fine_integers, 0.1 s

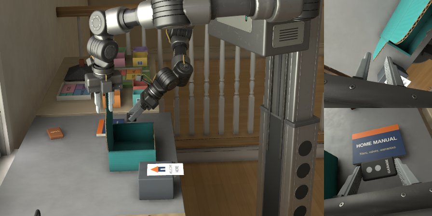R 354 -404 57, 66 -26 -71, -36 -93 0, 69. L 577 -57 249, -1 -14 -99, -100 8 0, 30. Base. Camera 1052 1465 863, -38 -85 -36, -91 42 -3
35375,-40382,5737,27305,-5159,11292,6863,57707,-5704,24876,20540,-22328,1491,2995,0,0,0

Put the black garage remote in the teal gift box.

35730,-39371,6924,27715,-4378,11327,5872,57699,-5692,24886,20541,-22327,1492,2995,-8,0,-5
